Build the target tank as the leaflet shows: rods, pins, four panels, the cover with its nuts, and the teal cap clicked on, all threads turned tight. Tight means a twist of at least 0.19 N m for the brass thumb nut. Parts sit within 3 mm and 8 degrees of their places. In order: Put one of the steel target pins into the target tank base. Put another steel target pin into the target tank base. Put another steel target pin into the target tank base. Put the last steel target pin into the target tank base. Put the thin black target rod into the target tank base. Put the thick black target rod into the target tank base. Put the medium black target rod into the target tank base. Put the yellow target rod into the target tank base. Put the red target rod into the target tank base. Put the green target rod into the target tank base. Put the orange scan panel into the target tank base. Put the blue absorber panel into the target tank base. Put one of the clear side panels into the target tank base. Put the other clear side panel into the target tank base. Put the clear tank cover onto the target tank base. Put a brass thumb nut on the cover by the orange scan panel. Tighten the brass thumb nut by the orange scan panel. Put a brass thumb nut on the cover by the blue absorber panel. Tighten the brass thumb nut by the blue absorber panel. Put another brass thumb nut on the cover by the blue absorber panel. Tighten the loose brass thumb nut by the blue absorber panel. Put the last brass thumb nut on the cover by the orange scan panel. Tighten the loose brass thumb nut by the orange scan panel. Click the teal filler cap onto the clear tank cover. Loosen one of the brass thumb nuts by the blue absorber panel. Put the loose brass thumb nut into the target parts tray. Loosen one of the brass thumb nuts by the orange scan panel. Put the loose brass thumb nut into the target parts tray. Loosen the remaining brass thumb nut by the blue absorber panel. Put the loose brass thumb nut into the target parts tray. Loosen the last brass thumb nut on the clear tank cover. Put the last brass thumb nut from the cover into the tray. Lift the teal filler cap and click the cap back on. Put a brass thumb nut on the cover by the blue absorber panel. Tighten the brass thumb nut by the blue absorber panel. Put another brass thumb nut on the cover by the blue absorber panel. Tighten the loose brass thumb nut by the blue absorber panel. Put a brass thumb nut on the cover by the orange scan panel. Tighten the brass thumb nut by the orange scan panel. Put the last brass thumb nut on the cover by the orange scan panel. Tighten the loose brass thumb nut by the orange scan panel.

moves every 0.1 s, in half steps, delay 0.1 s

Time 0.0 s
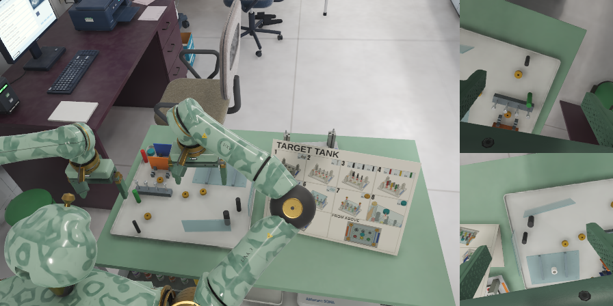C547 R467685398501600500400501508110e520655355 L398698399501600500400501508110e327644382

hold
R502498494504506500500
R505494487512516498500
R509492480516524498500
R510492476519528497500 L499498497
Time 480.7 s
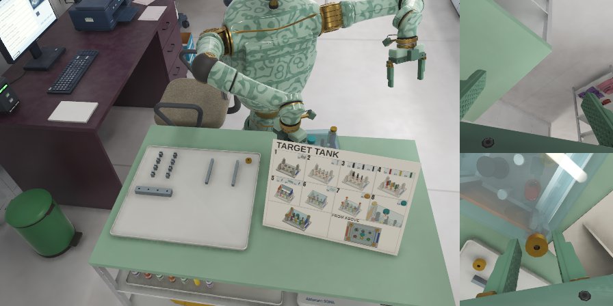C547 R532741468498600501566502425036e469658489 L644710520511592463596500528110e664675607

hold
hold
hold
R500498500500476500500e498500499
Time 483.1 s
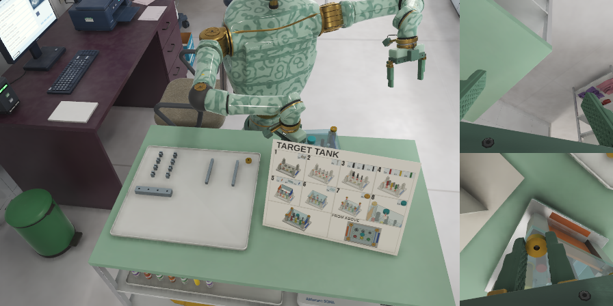C547 R532741468498600501435498576022e463684486 L644710520511592463596500528110e664675607

hold
hold
R501498503501500498514
hold
R499498502
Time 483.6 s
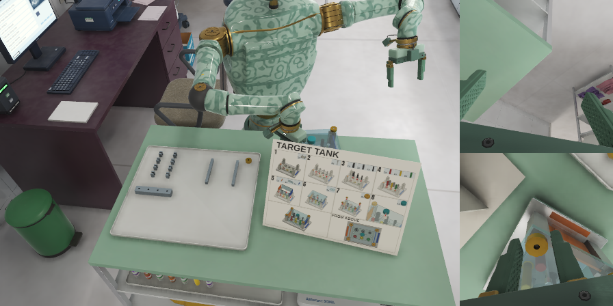C547 R532740468499600501434499575036e463684486 L644710520511592463596500528110e664675607

hold
R499500502500524500500
R499500502499566502500
R500498500499596502500
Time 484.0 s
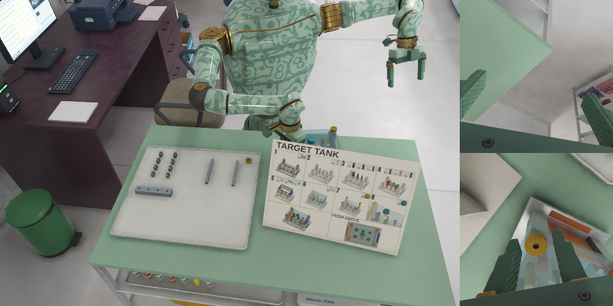C547 R532741468499600501445499583036e462684486 L644710520511592463596500528110e664675607

R500498500500606500500
R499498502500606500500
R499498502500606500500
R500498500502606501500
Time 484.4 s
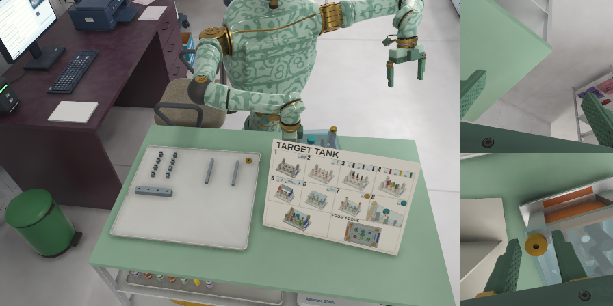C547 R532740468498600500520500598036e463677486 L644710520511592463596500528110e664675607

R500500500502606501500
R499500502500606500500
R499498502500606500500
R499498502500606500500
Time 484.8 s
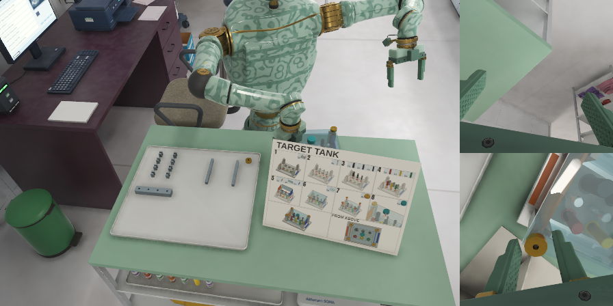C547 R532741468498600500584501554036e464671486 L644710520511592463596500528110e664675607

R500498500500606500500
R501498503500604500500
R501498503500600500500
R500498500500594500500
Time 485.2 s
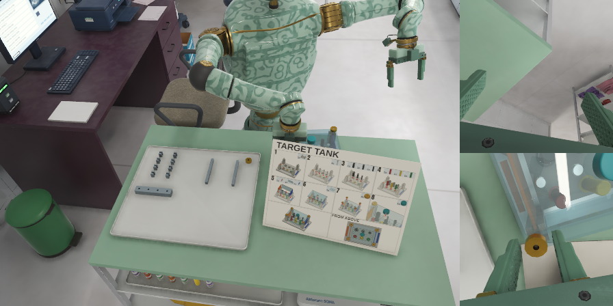C547 R532740468498600500598502479036e466664487 L644710520511592463596500528110e664675607

R500498500500580500500
R500500500500562500500
R499500502500546500500
R499498502500528500500
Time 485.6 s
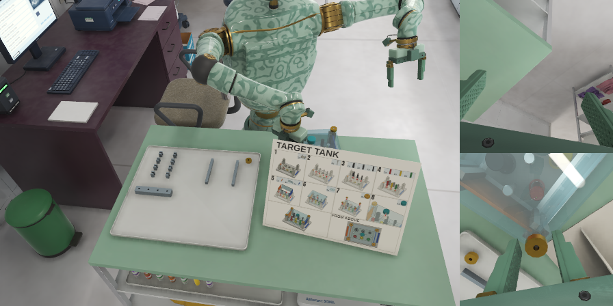C547 R532741468498600500572501431036e468659488 L644710520511592463596500528110e664675607

hold
R500500500500502500500
R500500500500500500464
hold
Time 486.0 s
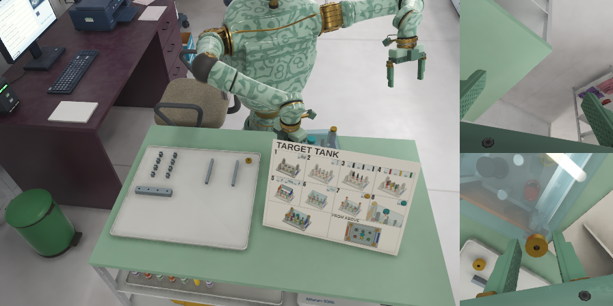C547 R532740468498600500566501425034e469658489 L644710520511592463596500528110e664675607

hold
hold
R499498502500494500500
R498498499501458498500e496504498
R496498498501420498500
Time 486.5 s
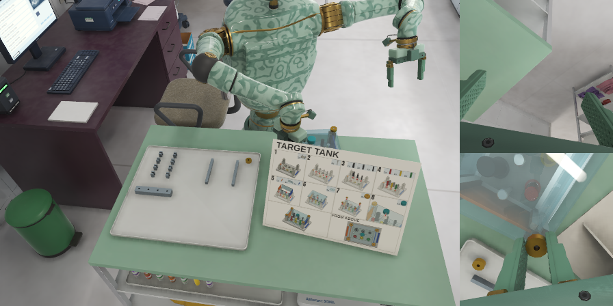C547 R532740468498600500567501426022e469658489 L644710520511592463596500528110e664675607

R496498498500402500500
R498498499498400499500
R498498499498400499500
R499498497498398499500
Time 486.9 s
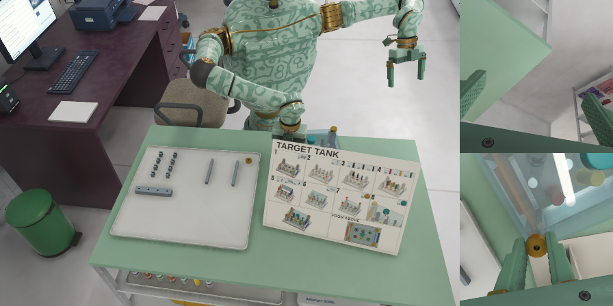C547 R532740468498600501598502483022e466663488 L644710520510592463596500528110e664675607

R499498497499400497500
R501498498499400497500
R501498498498398499500
R501498498498400499500
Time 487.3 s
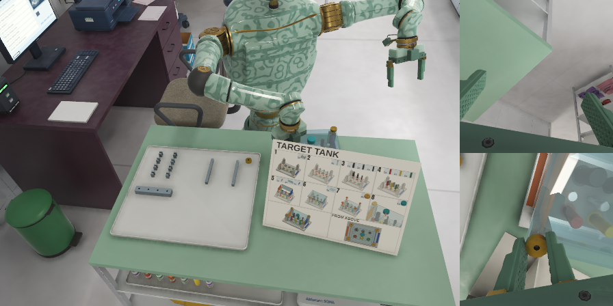C547 R532741468498600501583501556022e464670486 L644710520510592462596500528110e664675607

R501498498499400497500
R501498498499398497500
R502498501498400499500
R502498501500402500500
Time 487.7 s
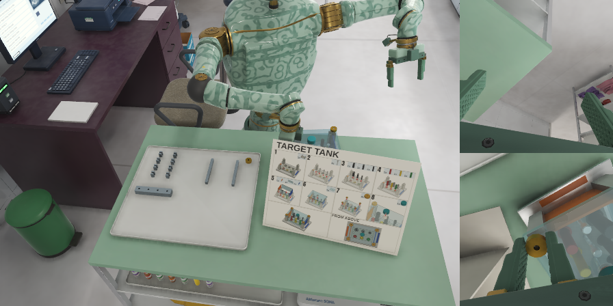C547 R532741468498600501522500598022e463676486 L644710520511592462596500528110e664675607

R502498501501408498500
R502498501499418497500
R501498503499430497500
R501498503500446500500
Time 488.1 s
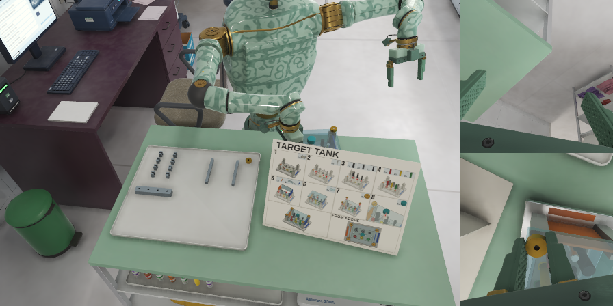C547 R532741468498600500456499590022e462682486 L644710520511592463596500528110e664675607

R501498503500470500500
hold
hold
R501498503500500500514
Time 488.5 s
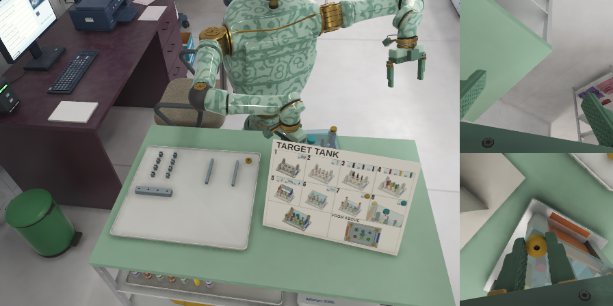C547 R532740468498600500434498575022e463684486 L644710520511592463596500528110e664675607

hold
hold
hold
R500498500500508500500
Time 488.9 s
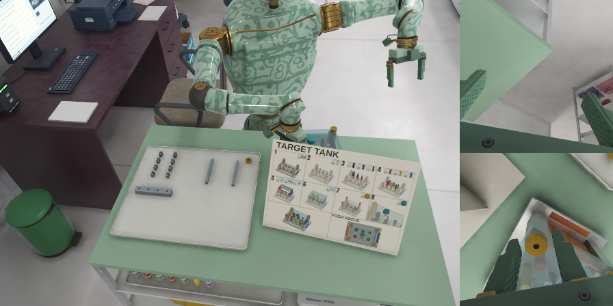C547 R532740468498600500434498575036e463683486 L644710520511592462596500528110e664675607

R499498502500544500500
R499500502500584500500
R499500502500602500500
R500498500500606500500
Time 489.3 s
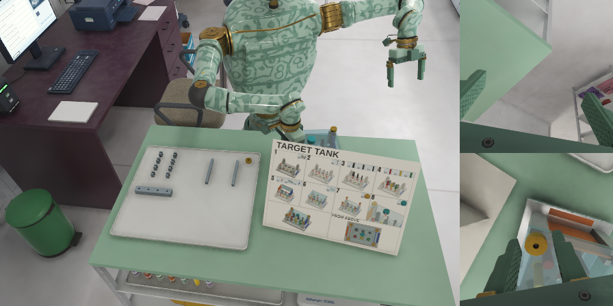C547 R532740468498600500461499592036e463681486 L644710520511592463596500528110e664675607

R500498500500608500500
R499500502500608500500
R499500502500606500500
R500498500502606501500
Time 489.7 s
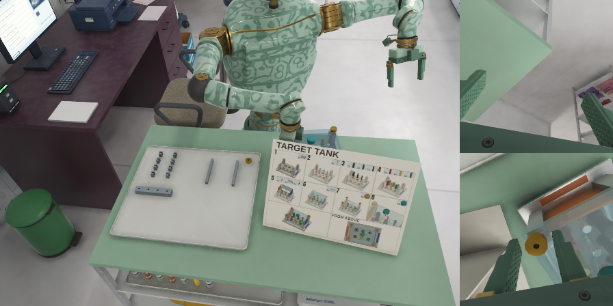C547 R532740468498600500539501592036e463674486 L644710520511592463596500528110e664675607

R500498500502608501500
R499498502500606500500
R499498502500606500500
R499498502500606500500
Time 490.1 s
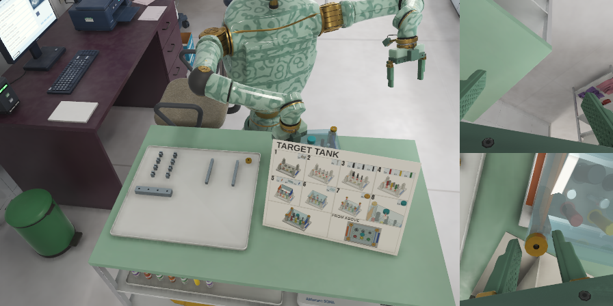C547 R532740468498600500593502536036e465668487 L644710520511592463596500528110e664675607

R500500500500602500500
R502500501500596500500
R501498503500586500500
R499498502500574500500
